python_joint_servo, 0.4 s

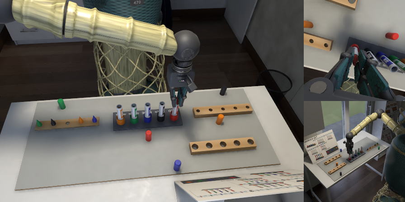R joints 106 27 69 110 98 72 -90, 662 12 133, 1 0 -100, -20 -98 0, 12. Torso joints 660. Camera 1171 -267 781, -61 22 -76, 32 95 2
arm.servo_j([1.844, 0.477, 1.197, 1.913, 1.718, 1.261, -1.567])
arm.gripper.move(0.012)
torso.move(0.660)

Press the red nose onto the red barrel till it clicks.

arm.servo_j([1.860, 0.480, 1.204, 1.917, 1.739, 1.273, -1.572])
arm.gripper.move(0.000)
torso.move(0.659)
